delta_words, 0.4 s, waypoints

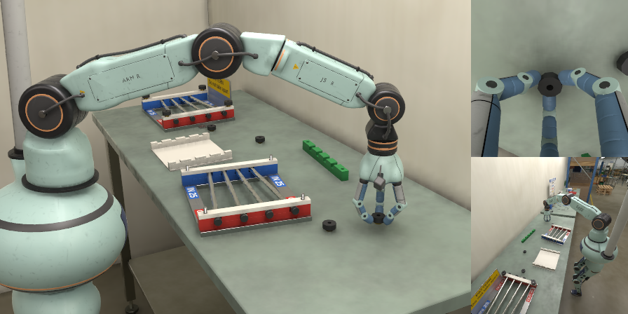R 287 589 1118, 0 100 -1, -70 1 71, 24, tips 0 -20 146, 18 10 146, -17 9 145. Base. Camera 623, -1 37 93, 100 4 0

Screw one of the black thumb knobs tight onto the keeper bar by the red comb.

R left 51 up 55 away 21 ccw 9 close 15t500509497i489493495m512494495 B500500500
